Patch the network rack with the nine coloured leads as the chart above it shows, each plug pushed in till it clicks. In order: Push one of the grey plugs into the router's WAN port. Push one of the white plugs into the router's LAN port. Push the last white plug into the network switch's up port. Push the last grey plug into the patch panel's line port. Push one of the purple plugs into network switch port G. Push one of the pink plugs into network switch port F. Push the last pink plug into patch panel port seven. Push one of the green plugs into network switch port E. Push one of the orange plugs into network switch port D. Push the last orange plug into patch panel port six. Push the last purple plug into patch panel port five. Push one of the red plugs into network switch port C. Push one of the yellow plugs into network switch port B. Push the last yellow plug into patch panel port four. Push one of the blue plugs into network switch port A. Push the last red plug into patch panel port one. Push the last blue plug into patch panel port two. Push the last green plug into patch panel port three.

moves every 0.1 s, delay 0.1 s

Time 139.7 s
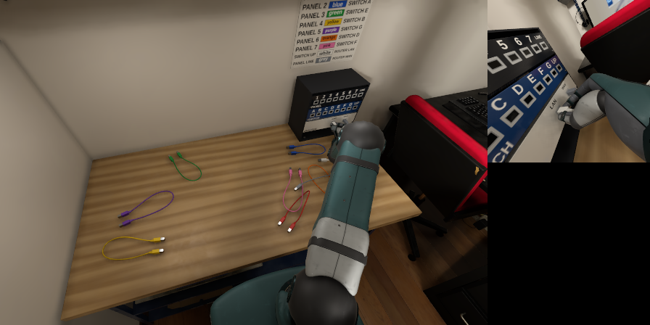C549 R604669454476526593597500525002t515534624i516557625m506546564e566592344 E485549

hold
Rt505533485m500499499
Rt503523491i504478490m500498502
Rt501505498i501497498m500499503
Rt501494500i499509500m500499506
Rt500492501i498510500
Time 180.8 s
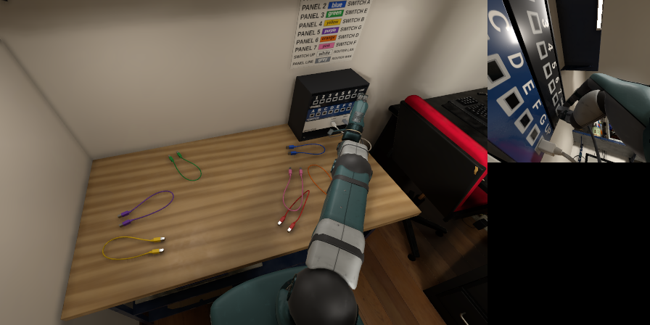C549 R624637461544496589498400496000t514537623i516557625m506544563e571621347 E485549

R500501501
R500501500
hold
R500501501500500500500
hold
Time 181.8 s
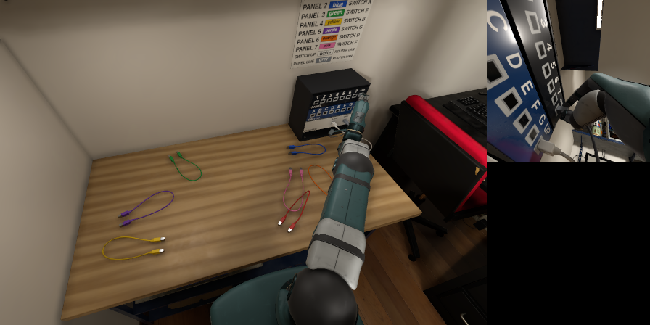C549 R624637460545496589498400496000t515536623i516556625m506544563e572619346 E485549

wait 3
Rt504530486m500501500
Rt503529487i506469483
Rt501514495i503484494
Rt500499500i499500500m500499500
Rt500498500i499502500
Rt500496500i499504500
Rt500491500i499509499m500500502
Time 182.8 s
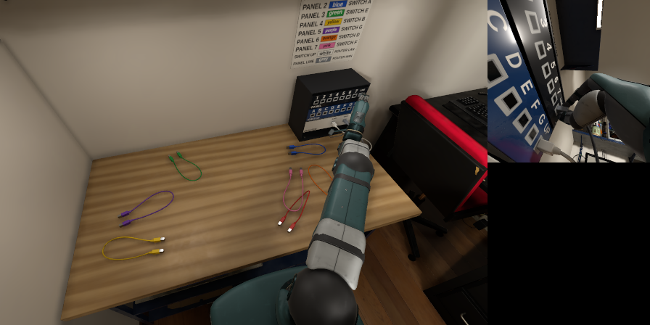C549 R624637460545496589498400496003t515534623i516559626m506544563e572619346 E485549

Ri499510499m500497504
Rt501495501i500507500m500499507
Rt500499501i500502500m500500505
R496499493m500500503
R490497483499500501500m500500502
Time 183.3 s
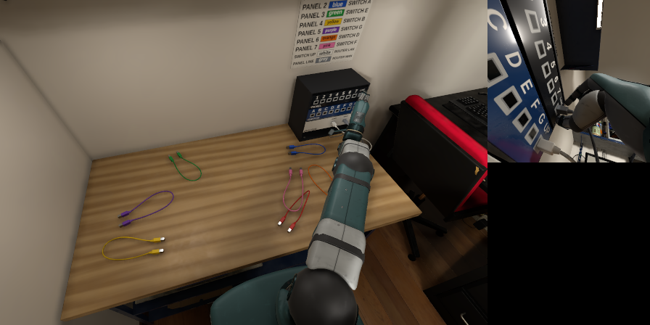C549 R624637459545496589498400496014t515526624i515569625m506543569e572619346 E485549

R484493471496500502500i500499500m500500502
R480487462492500503500m500500502
R477484457490500505500m500500502
R470484455488498507500m500500502
R462488456488496509500m500501502
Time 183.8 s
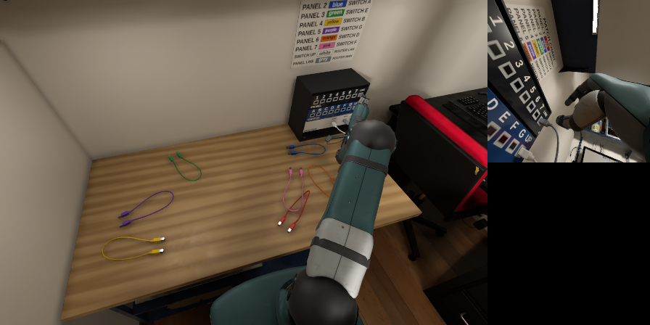C549 R614632440544510589505400509013t515526624i515568625m507542572e569590342 E485549

R454495461490494510500
R449503468492492510500
R447508473493491510500
R446509475493490511500
R444510476494490511500
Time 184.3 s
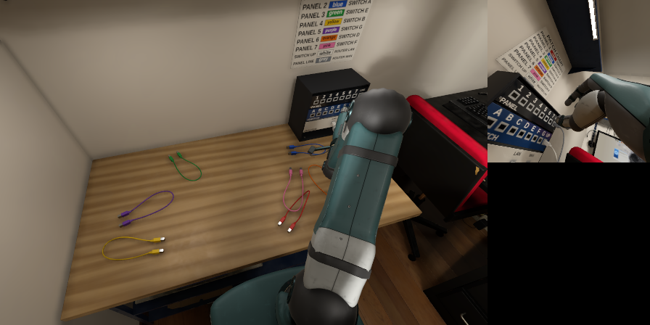C549 R587633421528532591520406527014t515526624i515568625m507543574e558564331 E485549

R443512478494489510500
R443513479494489510500
R443513479494489511500
R443514480494488511500
R443514481493488510500
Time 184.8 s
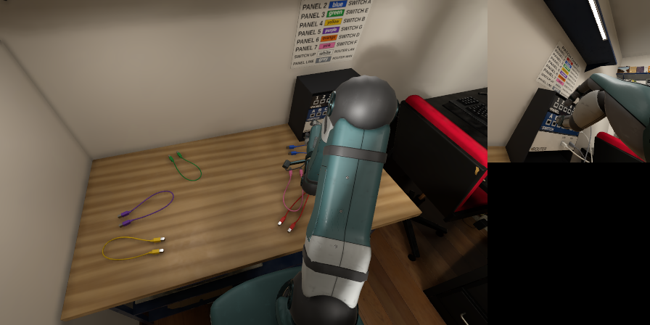C549 R557640409502545589531415542014t515526624i515568625m507543574e547556327 E485549

R442515481493488510500
R442515481493487510500
R442515482493487510500
R442515482492487509500
R442516482491487509500
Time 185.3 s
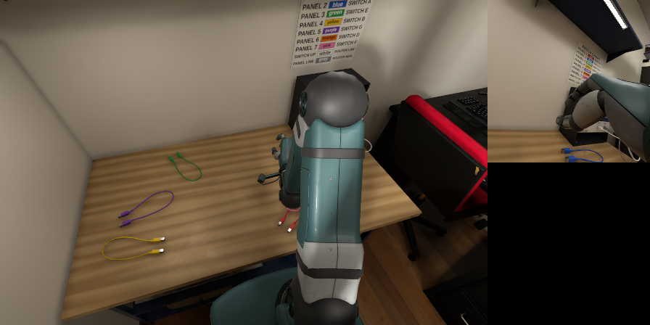C549 R526648398474554580534427560014t515526624i515568625m507543574e535555327 E485549

R442515482491487509500
R442516481491487508500
R442515482491487507500
R441515482490487507500
R441515482490487507500
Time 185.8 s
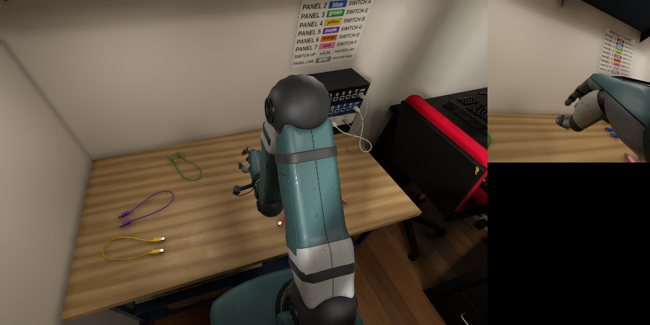C549 R495657388449560561527443578014t515526624i515568625m507543574e521555326 E485549

R442515481490488506500
R442516481489488505500
R441515482489488505500
R441515482489489504500
R441515481488489503500
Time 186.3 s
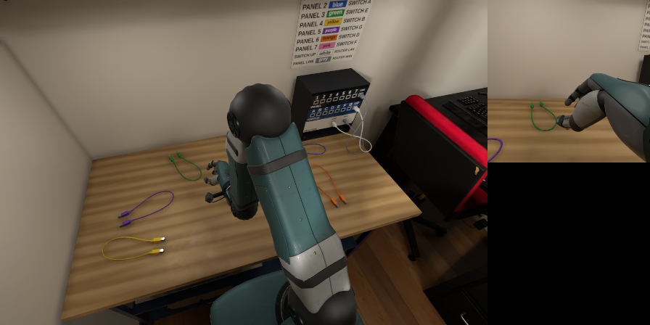C549 R463665378431563536513462592014t515526624i515568625m507543574e506557323 E485549

R441515481488490503500
R442515481489491503500
R441516481489491502500
R441515481489492501500
R443515482489493500500
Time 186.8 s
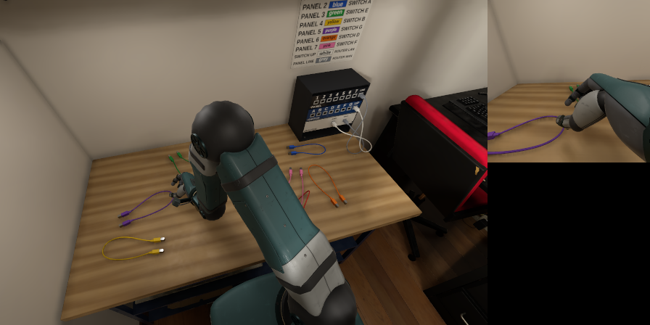C549 R432674367424565510498483598014t515526624i515568625m507543574e491562318 E485549

R447513483490494500500
R454512485491495500500
R465509488493497500500
R476506492495498500500
R488502496
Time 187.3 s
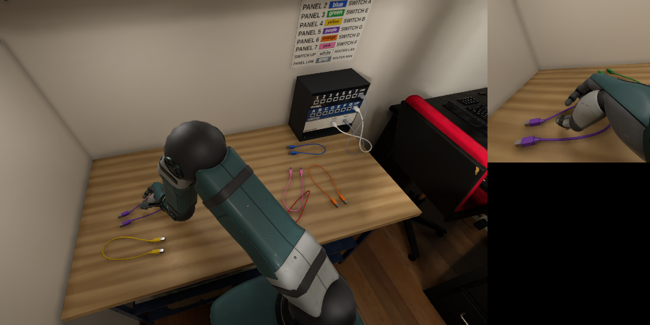C549 R408680359424565493489499599014t515526624i515568625m507543574e480568313 E485549

hold
hold
hold
R495501498500499500500t500499500
R489503495500498500500
R485504493500497500500
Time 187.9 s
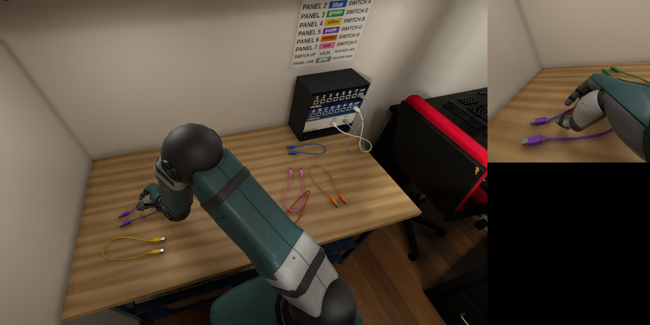C549 R405681358424565491488500599014t515526624i515568625m507543574e479569312 E485549

R482504492500497500500
R481506492500497500500
R481507492500497500500
R485509494500497500500
R490511496
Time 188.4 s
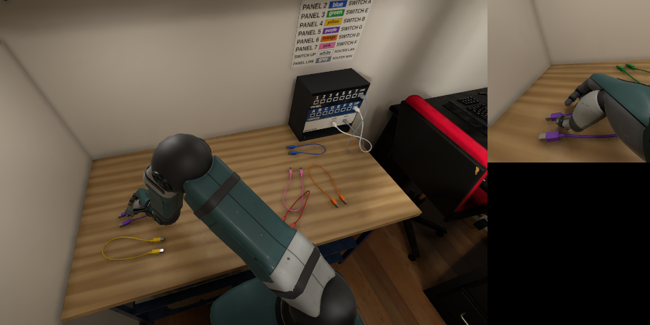C549 R396684354425565487482500598015t515526625i515568625m507543574e474573311 E485549

R495510498500499500500
R498508499
R499504499
hold
hold
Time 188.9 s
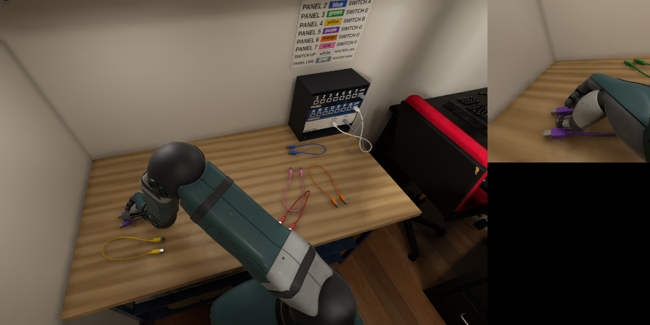C549 R393688352425565485481500598014t515526624i515568625m507543574e471577311 E485549

hold
Rt499505500i500495500
hold
Ri500495500
Rt499505500i500495500
Rt499505500i500495500
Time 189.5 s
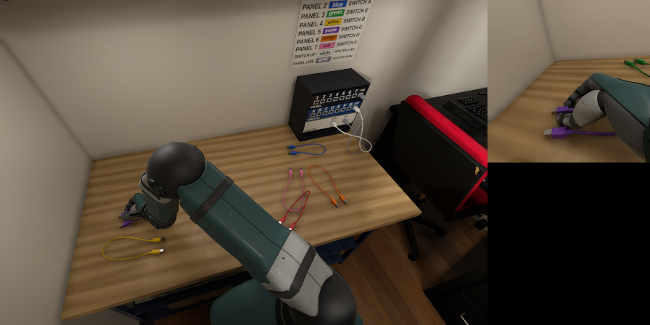C549 R393688352426565485481500598007t516530625i515563625m507543574e471577311 E485549

Rt499505500i501495500
Rt499505500i501494500
Rt499503499i500497499
Rt499505498i500496498m500500498
Rm500500497
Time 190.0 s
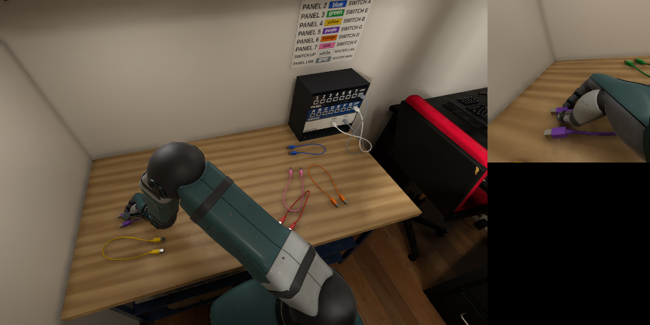C549 R393688352425565485481500598002t516533625i516558626m507543574e471577311 E485549

Rt499507498i501494499m500500497
Rm500500497
hold
hold
hold
R500498500t500508498i501494498m500500499
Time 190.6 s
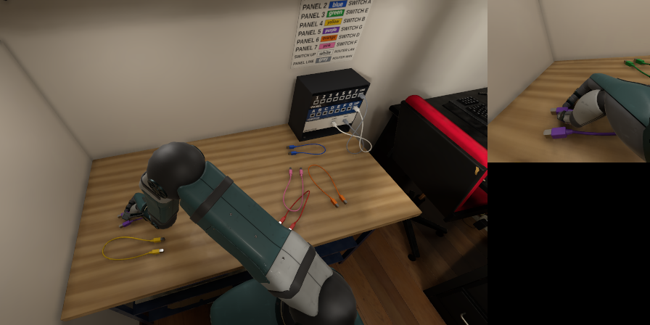C549 R393688352425565485481500598001t516534625i516558626m507543569e471577311 E485549

R502486501501500500500t500509498i501493498m500501498
R503471501503499501500m500500497
R507453502507498501500m500500497
R511441504511497501500m500500498
R514437504514497502500i501491497
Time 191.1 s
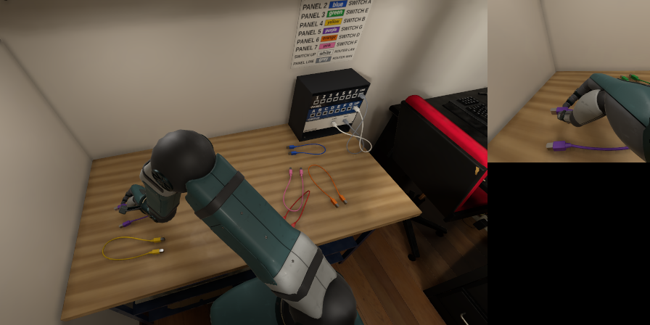C549 R395673353425565489479492597001t516535625i516558626m507544566e476568309 E485549

R515437504516497502500t500510497i502490496m500501499
R516438505517497502500t500511497i502489496m500501498
R517438505519498502500t500513496i502488496
R519439506519498502500t501514496i502487496m500500498
R522441507519500501500t501515495i502486495
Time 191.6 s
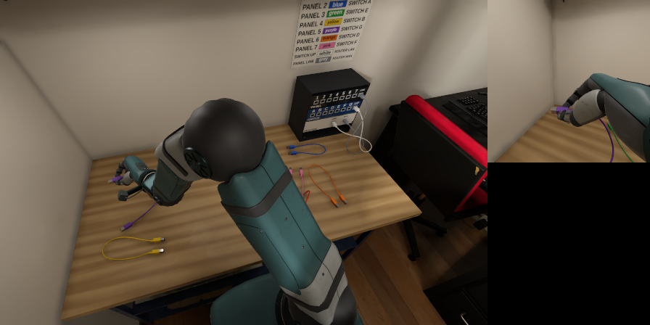C549 R404638357423563506475461588001t516535625i516557626m507545564e494549300 E485549

R530446510519502501500
R539452513519504500500
R546461516518507499500
R551469519516509499500
R554476521515510499500
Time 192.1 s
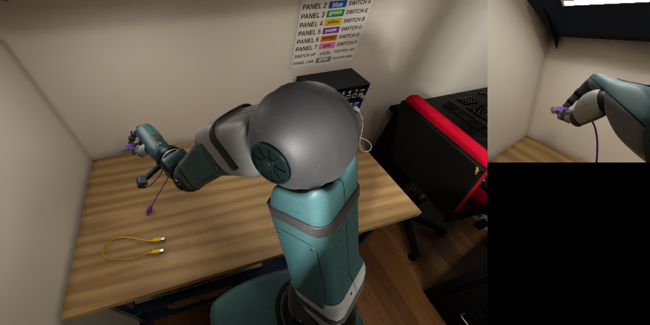C549 R425612365425557534480432571001t516535625i516557626m507545563e513538289 E485549

R557481522514512498500
R558486523512513498500
R559490524511514498500
R560494525510515497500
R561496526509515496500
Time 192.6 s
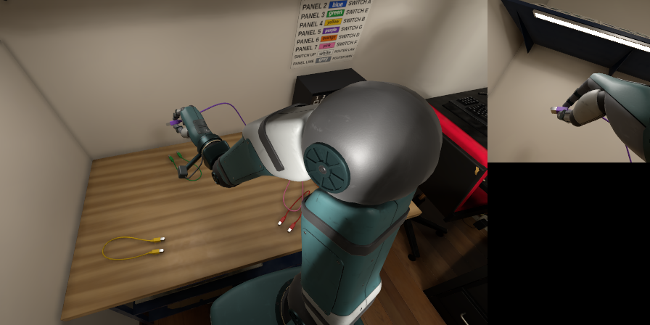C549 R456602377438548562492417556001t517535625i516557626m507545563e524534283 E485549

R562498526509516496500
R562499526508516496500
R562500526508516496500
R558501524507515496500
R538501515504510498500
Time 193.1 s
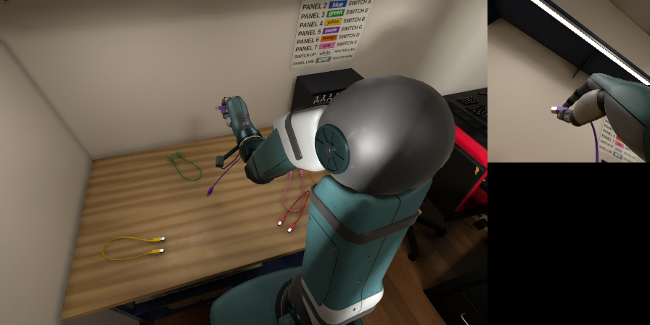C549 R488601391462540584500410543001t517535625i516557626m507545563e528534286 E485549

R516501506
Rt500513496i502488496
R502501502t499509497i501492497
Rt499507498i501493498
R510500504501503499500m500500501
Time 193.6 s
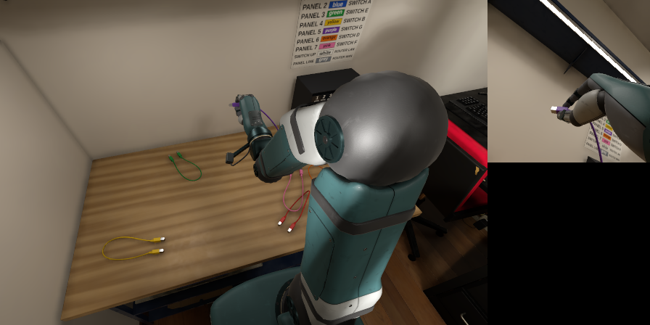C549 R495601393468538587501409541001t517535625i516557626m507545563e528535288 E485549

R533501512504509497500t499508498
R552502520506514496500m500500502
R559503523506515495500t500510497i502491497m500500501
R561505523505516495500t500511497i502490497
R562507522505516495500t500512496i502489496m500500499
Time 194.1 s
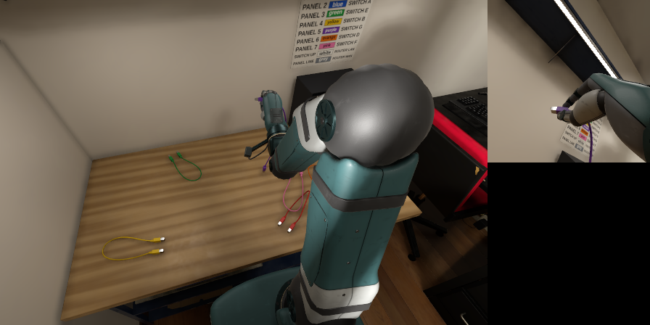C549 R518602402488532594502406533001t516535625i516557626m507545565e531537295 E485549

R563509522505515495500t500513496i502488496m500500498
R563511521504515495500t500515495i502486495
R563514520504514495500
R562518519503514495500
R561523518502513496500
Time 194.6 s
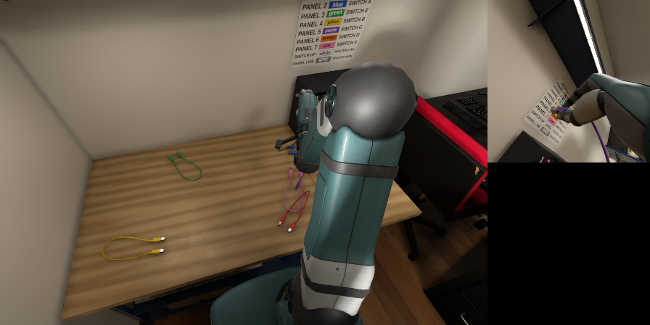C549 R551607414516524596501403525001t516535625i516557626m507545563e539544311 E485549

R560527515502512498500
R558532512501511499500
R556536510500510499500
R555538509500510499500
R554538509500509500500
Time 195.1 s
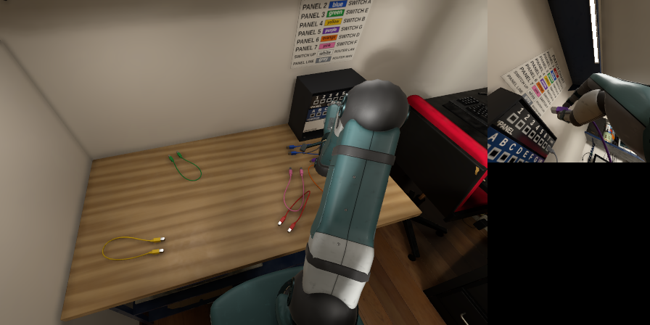C549 R582624422536522591502403522001t516535625i516557626m507545563e552558328 E485549

R555537509500508501500
R557535508500509500500
R553530514501508499500
R544524530506505497500
R533520543509502496500
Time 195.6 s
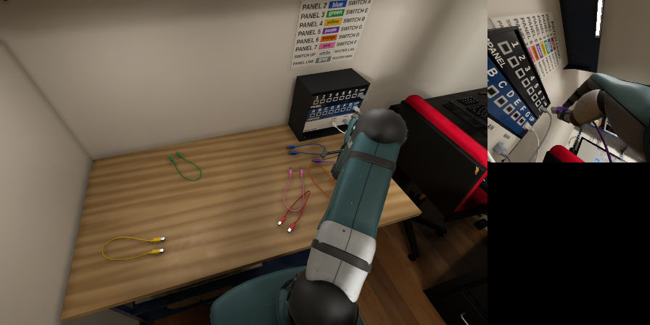C549 R611641429548519586504402519001t516535625i516557626m507545563e567579338 E485549

R519520548509499496500
R507517544508498496500
R499513535506498497500
R496509523504498498500
R496504511
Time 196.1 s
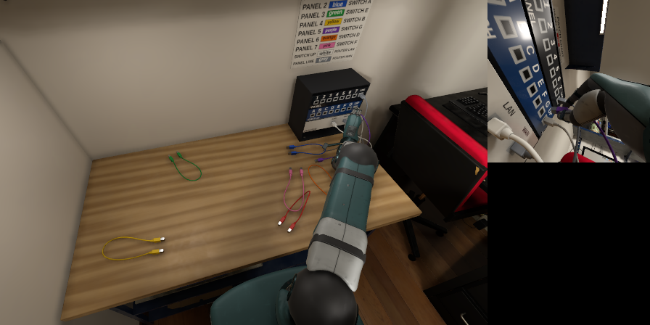C549 R618650451547503588496400505001t516535625i516557626m507545563e571611346 E485549

Rt501513496i502488496
Rt500509497i501492497
Rt500507498i501493498
Rm500500501
hold
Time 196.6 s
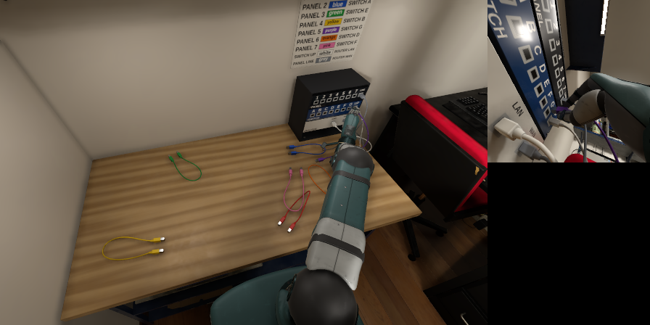C549 R617650453547502588496400504001t517535625i516558626m507545563e570615346 E485549

Rm500500502
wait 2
R500500500
R500502501499500501500
R499504501498499502500
R499504501
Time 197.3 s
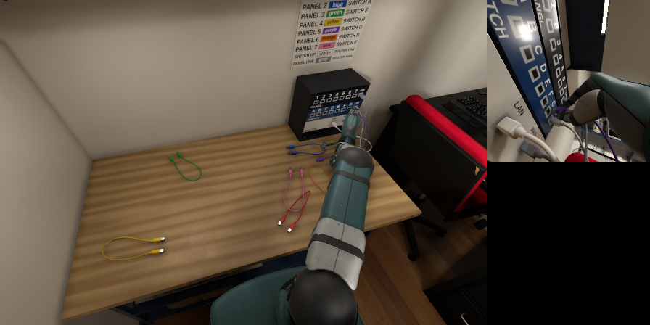C549 R617651453546503589497400505001t517535625i516558626m507545565e570615346 E485549

R499503502499499501500
R500501503
R500499504
R500499504
R501499503
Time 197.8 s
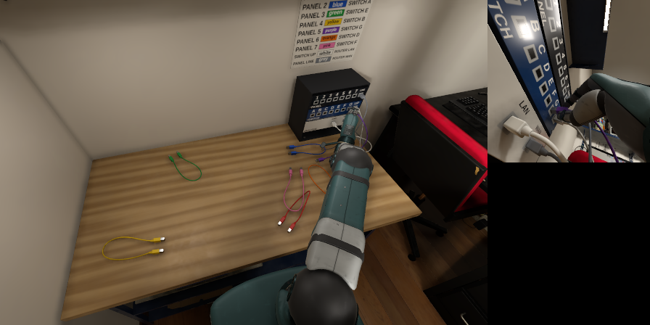C549 R617652455545505589498400506001t517535625i516558626m507545565e570616347 E485549

R502498502
R502498502t501508497
R502498502t501509497i501492497
R502498502t501510497i501490497m500500499
R501501502t502512497i502489496
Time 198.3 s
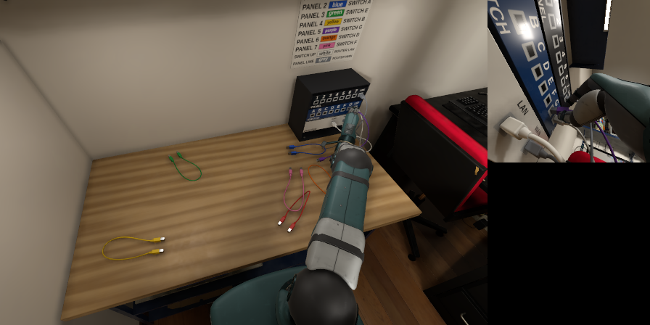C549 R618651456546505589499400506001t516535625i516557626m507545565e570616347 E485549

R499503502t502513496i502488496m500500498
R498503503t503514496i503486495
R498504503499500501500
R497504503498499501500
R497504504498499501500
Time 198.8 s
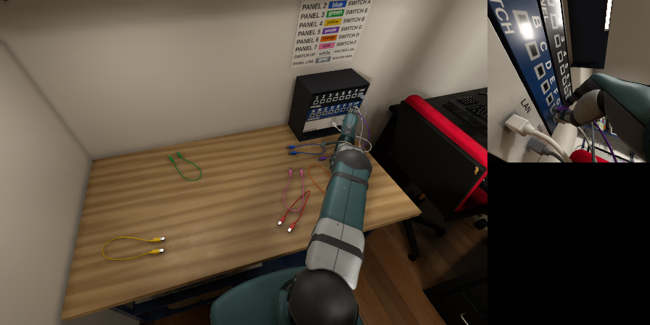C549 R617652456545506589499400507000t516536625i517558626m507545563e570617347 E485549

R497504504i501485494
R498503503499500500500
hold
R500501501
hold
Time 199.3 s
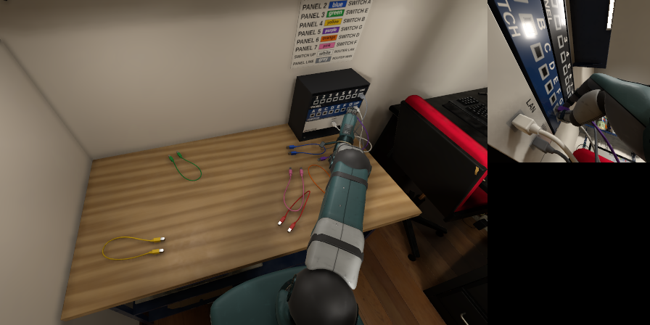C549 R617653457545507589500400509000t516536625i516557626m507545563e569617347 E485549

hold
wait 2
Rt503523491i504478491m500500501
Rt505533484i507468483
Rt505535483i507467482
Rm500500499
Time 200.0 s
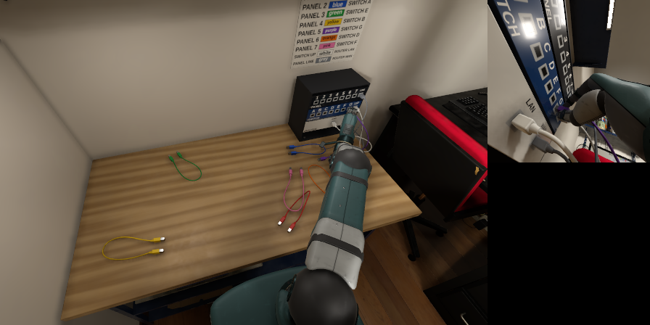C549 R617653457545507589500400509000t517537624i516557626m507545564e569617347 E485549

R499502502t504534483
R499502504499500501500
R498502505
R498503507498499501500
R497504508
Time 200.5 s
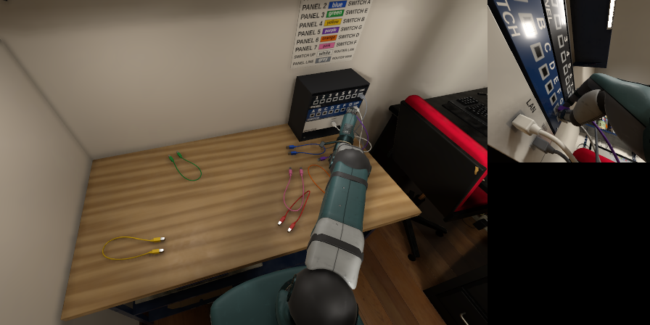C549 R617653457545508589500400509000t516537624i516557626m507545563e569617347 E485549

R496504509
R496505510
R496505510t504533483
R496504508
R496504508499499500500
